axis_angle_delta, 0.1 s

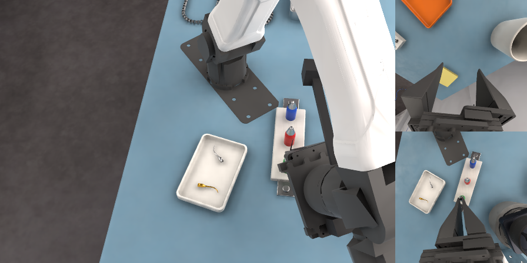R 91 -95 908, -11 -49 -86, -97 22 0, 6. L 397 296 959, -3 2 -100, 0 100 2, 75. Camera 334 140 1470, -24 -50 -83, -85 52 -7

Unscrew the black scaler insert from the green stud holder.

right position: -0.2 0.2 -0.1; rotation: -0.01 0.01 -1.00 9.4; gripper: 2.8
left position: 0.0 0.0 0.0
